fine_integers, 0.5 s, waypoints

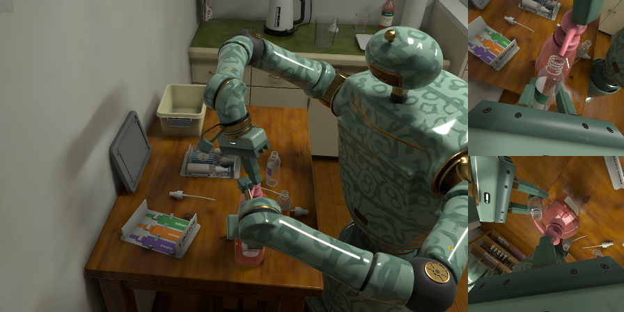R 518 -15 1011, -22 31 -93, 33 -87 -37, 0. L 559 43 919, -24 -59 -77, -92 39 0, 37. Base. Camera 883 604 1618, -36 -71 -60, -90 44 1
51848,-1544,101103,-27281,-5315,2299,0,55870,4339,91944,13927,-21025,5055,3690,0,0,0

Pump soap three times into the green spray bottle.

51909,-1540,99032,-27312,-5310,2367,0,55953,4364,91820,13928,-21009,5043,3213,0,-1,4
